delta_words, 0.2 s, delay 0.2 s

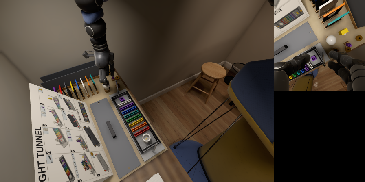R -149 482 473, 0 100 -1, 7 1 100, 48, tips 0 -36 177, 15 34 178, -15 34 178. Base. Camera 663, 1 78 62, 100 -1 0

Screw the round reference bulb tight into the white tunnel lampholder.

R left 37 down 48 away 49 ccw 9 tipleft 1 close 1t500500500i500500500m500500500 B500500500
